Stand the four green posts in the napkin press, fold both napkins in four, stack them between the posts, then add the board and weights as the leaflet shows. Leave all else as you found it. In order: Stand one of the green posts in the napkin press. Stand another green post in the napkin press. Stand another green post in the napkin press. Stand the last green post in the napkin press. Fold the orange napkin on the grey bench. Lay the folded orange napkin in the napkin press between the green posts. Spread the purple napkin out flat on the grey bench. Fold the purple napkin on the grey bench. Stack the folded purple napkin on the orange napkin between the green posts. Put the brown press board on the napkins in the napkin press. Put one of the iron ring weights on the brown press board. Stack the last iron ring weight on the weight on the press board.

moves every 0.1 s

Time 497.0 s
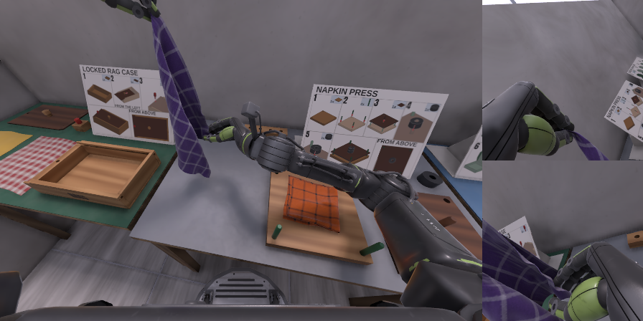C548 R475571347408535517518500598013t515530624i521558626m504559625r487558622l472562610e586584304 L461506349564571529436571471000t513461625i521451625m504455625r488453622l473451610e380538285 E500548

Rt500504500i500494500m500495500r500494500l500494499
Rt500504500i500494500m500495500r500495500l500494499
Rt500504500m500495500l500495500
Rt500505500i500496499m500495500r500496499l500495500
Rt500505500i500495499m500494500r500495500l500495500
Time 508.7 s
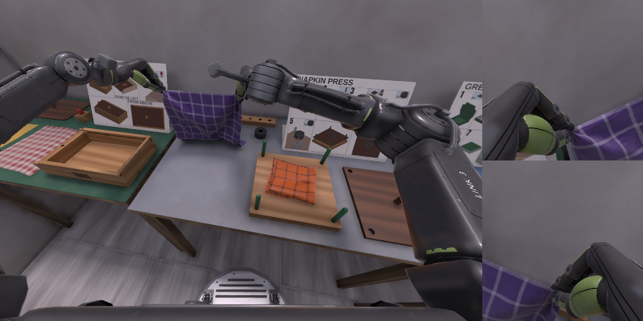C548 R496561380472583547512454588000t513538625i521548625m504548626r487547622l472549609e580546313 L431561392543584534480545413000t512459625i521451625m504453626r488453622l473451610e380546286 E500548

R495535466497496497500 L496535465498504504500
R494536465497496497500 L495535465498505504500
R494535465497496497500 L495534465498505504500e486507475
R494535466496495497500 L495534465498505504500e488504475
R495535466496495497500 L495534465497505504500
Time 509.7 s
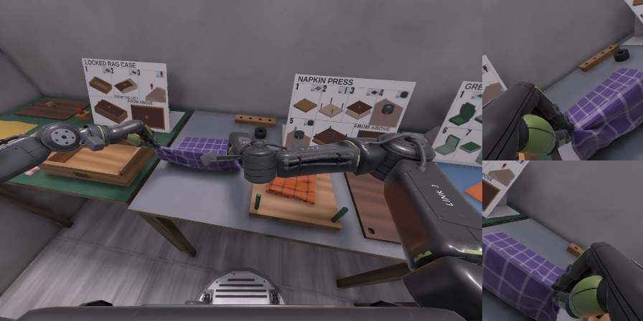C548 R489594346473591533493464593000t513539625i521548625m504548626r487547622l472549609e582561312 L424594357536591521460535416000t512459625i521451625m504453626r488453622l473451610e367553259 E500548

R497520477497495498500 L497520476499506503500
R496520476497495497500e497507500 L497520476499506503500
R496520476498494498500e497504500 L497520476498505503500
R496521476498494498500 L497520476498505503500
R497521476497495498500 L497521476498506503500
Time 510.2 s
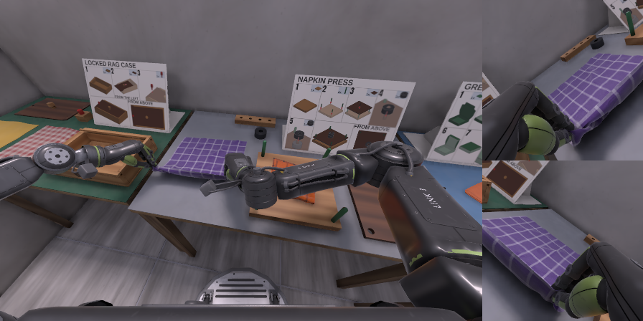C548 R487605333474593526482469593000t513539625i521548625m504548626r487547622l472549609e581566312 L422605345533593515449531419000t512459625i521451625m504453626r488453622l473451610e365553251 E500548

R496520476498495498500 L497520476499506503500
R496521476498494498500 L497520476499505503500
R496520476498494498500 L497520476498505503500
R497519477498495498500t503513496i499493497m500495498e493507500 L497518477498505503500i499507497l499499500
R498512483498497498500t502506498i500500499m499503500r499507501l499506501 L497512483499504502500t503495498i499500500m500496500r499493501l498493501
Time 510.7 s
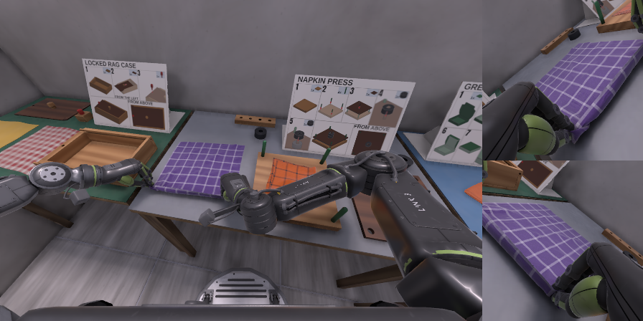C548 R485614322475595521472473592000t513539625i521548625m504548626r487547622l472549609e578573311 L420614333530595510441526424000t512459625i521451625m504453626r488453622l473451610e365552245 E500548

R499506490499499499500t502492500i500515502m499516500r499517501l498515501 L499505490t503510500i500486502m500480503r499484501l497482501
R500502493t502482500i500523502m500520500r500525500l499523501 L500502494t503521500i500477501m499479500r500476500l499476500
R500501494t502480500i500525499m501522500r500519500l501521499 L500501494t503522500i500476499m501480499r500483499l501482499
R500501494t500486499i500516498m501513499r501509499 L500501493t501514500i500485498m501488498r501491499
R500502493t500495500i500507499m500507499r501505499l502506499 L500501493i500493498r500493499l502494499
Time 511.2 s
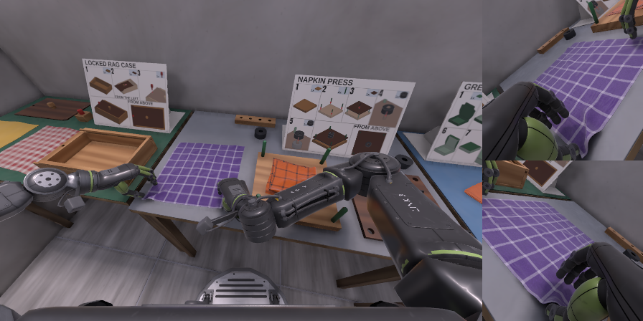C548 R484616317476595519471474592039t515520624i521574625m504573626r487571622l472575609e576574311 L419616329529595509440526425039t515480624i521426626m504427625r487430622l472427610e365551242 E500548

R499501493t500499500 L500501494t500501500
R499499493t500496500i500503500m500504500r500507500l501505500 L500498494t500502500i500498500m500497500r500494500l501495500
R499487492t500493500i500507500m500508500r500509500l500507500 L500486492t500507500i500492500m500493500r500491500l500492500
R500473492t500495500i500504500m500504500r500505500l500505500e492484507 L499473492500499500500t500505500i500495500m500495500r500495500l500495500
R503465498499502498500t500498500m500502500e492476509 L498465499499497503500
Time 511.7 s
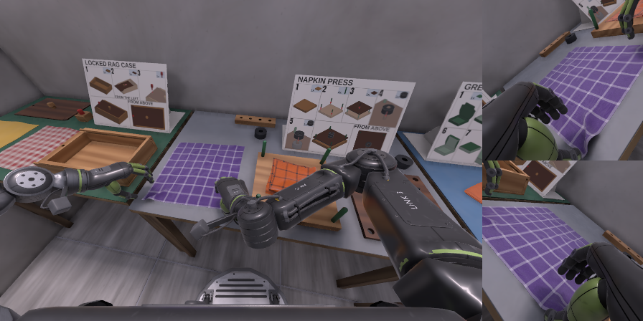C548 R483608314476595519472474592051t515514624i521580625m504580625r488580621l472582610e573572313 L418608326529595509441526424051t515486625i521420625m504420625r487419621l473418609e365549237 E500548

R507464508497506496500e492474508 L498465509498495505500
R513468521495509493500e497473506 L498468523498491508500
R517473530493512491500e500472505 L497473534497488511500
R518476532493512491500 L497476536497487511500
R516479529494511492500e500470503 L497479533498488510500
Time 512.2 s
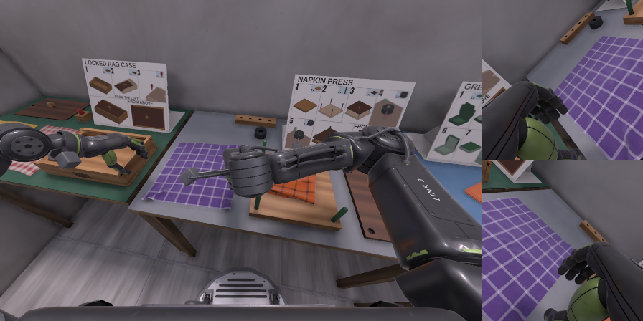C548 R491593326493599512487487598050t515514624i521579625m504580625r488580621l472582610e573559315 L416592340511599509452513413051t515486625i521420625m504420625r487420621l473418609e365550246 E500548

R512485520496508494500e499472502 L498485523499492508500e502504527
R508491511498505496500e498479501 L499491513499495505500e502500518
R504496504499502498500 L500496505e501498509
L501500501e500499502
hold
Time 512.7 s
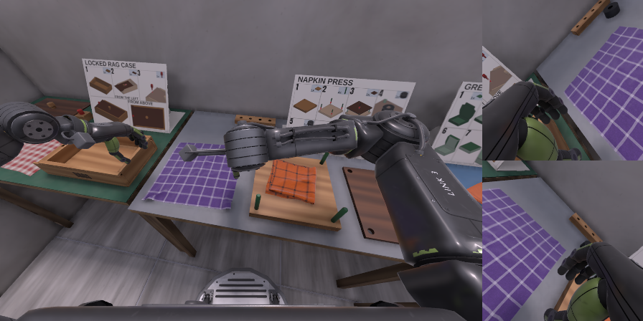C548 R494589331499600509492491599050t515514624i521579625m504580625r488580621l472582610e573551316 L415589346504600508457509410051t515486625i521420625m504420625r487420621l473418609e366552254 E500548

L501500499
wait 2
L501500498
L501499497
R501500498
hold
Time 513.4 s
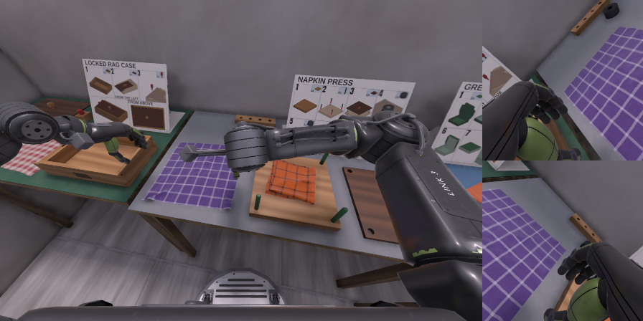C548 R494589331499600509492491599050t515514624i521579625m504580625r488580621l472582610e573551316 L415589345504600508457509410051t515486625i521420625m504420625r487420621l473418609e366551254 E500548

hold
hold
R499509508499502500500 L506508504499496501500
R496518517498505500500 L512518511498491501500
R493531531496509500500 L521532520496486501500
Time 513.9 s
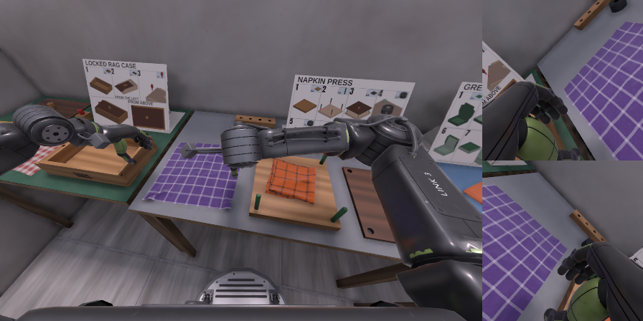C548 R492594336500600507497493600050t515514624i521579625m504580625r488580621l472582610e571553317 L418594349502600506465506407051t515486625i521420625m504420625r487420621l473418609e366553258 E500548

R491540540495511500500 L526542526495481502500
R491544538495510500500 L526544525495482502500
R493542529496508500500e483516501 L520541519497486501500
R496536516498505501500 L511536509499492501500e511511520
R499530505 L505529502
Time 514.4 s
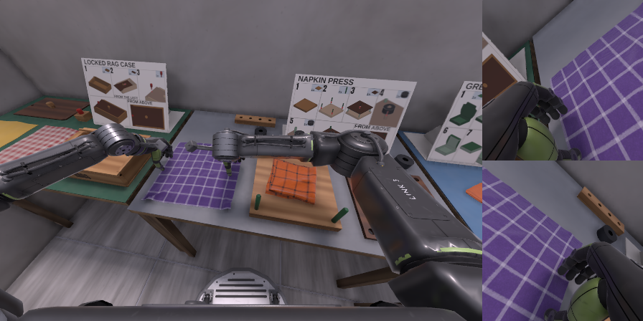C548 R489613350501600498511502599050t515514624i521579625m504580625r488580621l472582610e563562316 L427614357499600499488499401051t515486625i521420625m504420625r487420621l473418609e374560275 E500548

R501518500 L502516499501499500500
R502507499501500500500 L501507499
L500501500500500500500
hold
L501500499
hold
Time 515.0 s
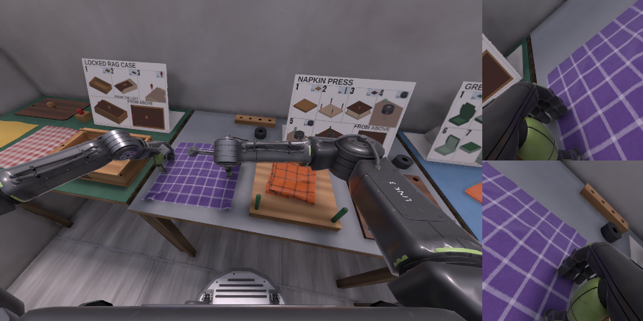C548 R489618351500600499512501599050t515514624i521579625m504580625r488580621l472582610e563565316 L427618358500600499489499401051t515486625i521420625m504420625r487420621l473418609e374562276 E500548

R500502499 L502502499
R500504499 L503504499
R501505499 L502505499
R501505499 L501504499
R501505499 L501504499
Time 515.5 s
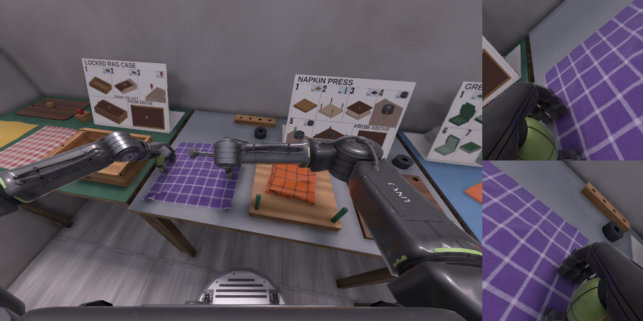C548 R489620351500600500512500599050t515514624i521579625m504579625r488580621l472582610e563566316 L428620358500600499489499401051t515486625i521420625m504420625r487420621l473418609e374562276 E500548

R501505499 L501504499
L501503499
R501505499
Ri500501500 Lm500501500
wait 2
L501503499
Rm500501501 L501504499
hold
Lt500499500
Ri500502501 Lm499500500
Rm500502501
hold
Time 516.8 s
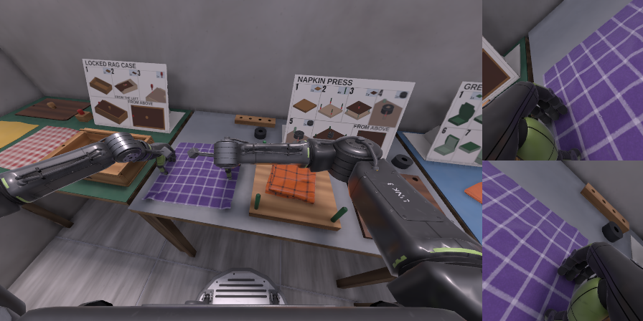C548 R488620351500600500512500599050t515514624i521579626m504579625r488580621l472582610e563566316 L428620358500600500489500401050t515486624i521420625m503421625r487420621l473418609e374563277 E500548

Ri500502500
Rt500501501
R501505499500500500500 L500505499m501500500
Rm501502501
Rt501501500i500500499
R502505499i500499500
Rm500501500
hold
Li500501500
hold
Rt500505500i500495500m500495500r500495500l500496500 Lt500495500i500505500m500504500r500505500l500504500
